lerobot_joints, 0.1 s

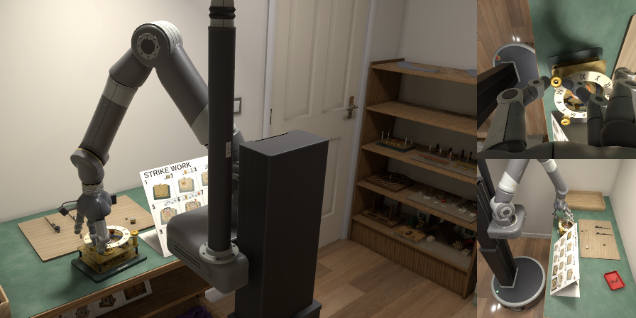R joints -36 27 -2 124 -6 33 29, 420 246 119, 0 0 -100, 99 -10 0, 20, tips 0 -23 176, 30 111 168, 0 20 178, -30 119 162. Torso joints 851. Base. Camera -746 699 842, 71 -61 -35, -65 -76 3
{"j1.pos": -36.1, "j2.pos": 27.4, "j3.pos": -2.2, "j4.pos": 124.0, "j5.pos": -5.8, "j6.pos": 33.2, "j7.pos": 29.2, "grip.pos": 13, "thumb_x.pos": 0.0, "thumb_y.pos": -23.3, "thumb_z.pos": 175.9, "index_x.pos": 30.3, "index_y.pos": 110.9, "index_z.pos": 168.3, "middle_x.pos": 0.0, "middle_y.pos": 20.3, "middle_z.pos": 177.7, "ring_x.pos": -30.3, "ring_y.pos": 119.2, "ring_z.pos": 161.9, "t1.pos": 850.7, "forward.pos": 0.0, "left.pos": 0.0, "turn_left.pos": 0.0}

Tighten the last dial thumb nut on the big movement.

{"j1.pos": -42.0, "j2.pos": 27.8, "j3.pos": -8.8, "j4.pos": 124.1, "j5.pos": 0.2, "j6.pos": 33.0, "j7.pos": 49.1, "grip.pos": 4, "thumb_x.pos": 0.0, "thumb_y.pos": -15.8, "thumb_z.pos": 173.5, "index_x.pos": 30.3, "index_y.pos": 110.5, "index_z.pos": 169.0, "middle_x.pos": 0.0, "middle_y.pos": 11.4, "middle_z.pos": 174.8, "ring_x.pos": -30.3, "ring_y.pos": 120.6, "ring_z.pos": 161.3, "t1.pos": 850.7, "forward.pos": 0.1, "left.pos": 0.1, "turn_left.pos": 0.0}
